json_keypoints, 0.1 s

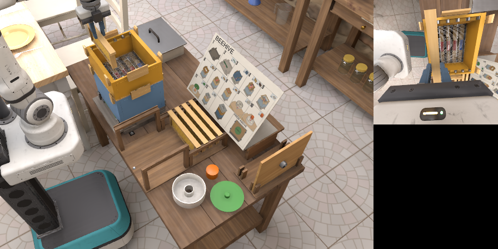R 371 143 473, 0 -1 -100, 99 14 0, 21. Base. Camera 226 -966 1288, 25 56 -79, 91 -42 0
{"arm": {"points": [370.5, 143.5, 592.5, 350.4, 139.9, 472.5, 391.1, 145.7, 472.6]}, "base": [0.0, 0.0, 0.000]}

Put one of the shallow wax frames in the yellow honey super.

{"arm": {"points": [370.5, 143.5, 589.5, 356.1, 140.6, 469.4, 385.7, 144.9, 469.5]}, "base": [0.1, 0.0, 0.000]}
